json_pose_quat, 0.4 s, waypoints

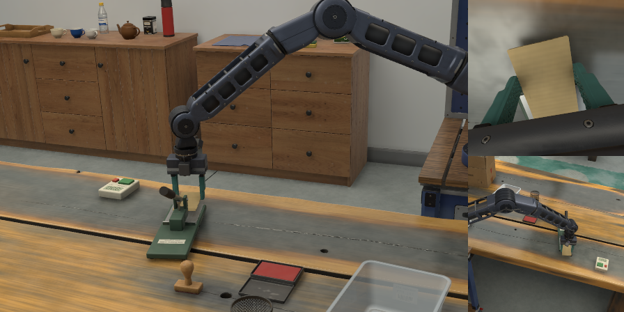R 548 -896 40, 0 0 -100, -28 96 0, 65. Camera 2098 -42 800, -85 -39 -34, -40 92 -4
{"arm": {"position": [0.548, -0.896, 0.040], "rotation": [0.000, -0.142, 0.990, 0.002], "gripper": 0.065}}

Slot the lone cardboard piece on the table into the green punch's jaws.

{"arm": {"position": [0.583, -0.886, 0.036], "gripper": 0.062}}
